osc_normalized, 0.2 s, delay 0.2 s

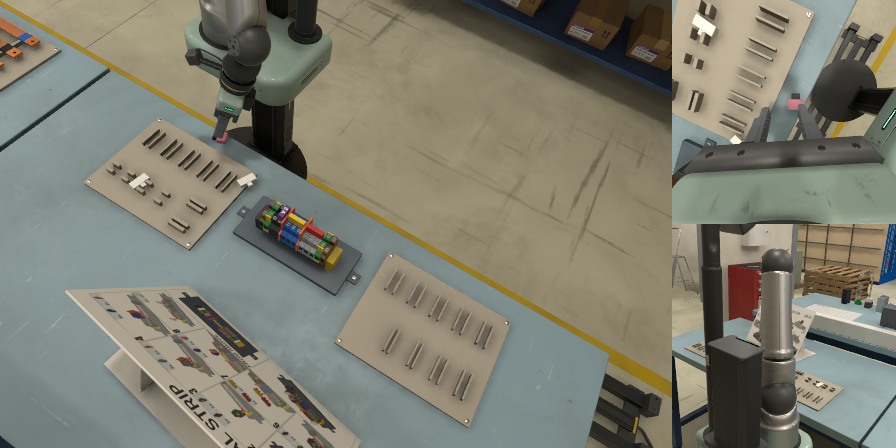R 310 179 65, 19 -25 -95, -87 -50 -4, 40. Base. Camera 811 676 840, -48 -18 -86, -52 85 12

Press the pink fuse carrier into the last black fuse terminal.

[-0.006, -0.007, -0.073, 0.000, 0.000, 0.000, 0.28, 0.000, 0.000, 0.000]
